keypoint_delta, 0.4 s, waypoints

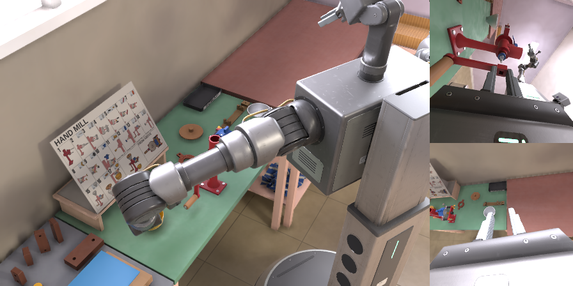R 385 796 1586, -70 66 27, 36 0 93, 32. L -67 1076 1096, 68 3 73, 3 -100 1, 21. Base. Camera 1908, 0 65 76, 100 0 0

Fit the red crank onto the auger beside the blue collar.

R501500501 L512506511497506501499482502 B500500500
